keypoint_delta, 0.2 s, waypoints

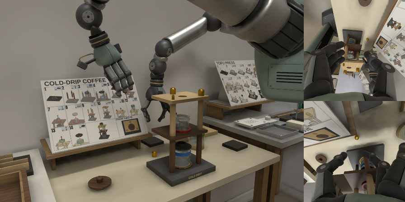R 9 281 1001, -7 100 -4, 93 8 37, 36, tips 0 -28 145, 23 102 129, 0 26 146, -23 103 129. L -108 105 758, 32 93 20, -53 0 85, 50, tips 0 35 145, 23 -33 146, 0 -33 147, -23 -33 147. Base. Camera 466, 0 20 98, 100 1 0

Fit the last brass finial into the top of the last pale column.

R500555499495498499503500502t500500500i500500500m500500500r500500500 L500500500497500504502500496t500500500i500500500m500500500r500500500 B500500500
